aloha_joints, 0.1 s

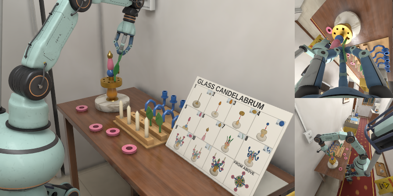R joints -6 23 68 4 96 76, 465 66 274, -33 6 -94, 30 -94 -16, 1, tips 0 -9 145, 8 6 146, -7 0 145. Torso joints 175. Base. Camera -538 -1146 669, 65 66 -38, 71 -70 -1
[-0.099, 0.408, 1.191, 0.071, 1.679, 1.333, 0.01, 0.000, -0.009, 0.145, 0.008, 0.006, 0.146, -0.007, 0.000, 0.145, 0.175, 0.000, 0.000, 0.000]

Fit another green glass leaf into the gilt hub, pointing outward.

[-0.098, 0.406, 1.202, 0.073, 1.668, 1.313, 0.03, 0.000, 0.004, 0.137, -0.010, -0.007, 0.133, 0.012, -0.007, 0.133, 0.175, 0.000, 0.000, 0.000]
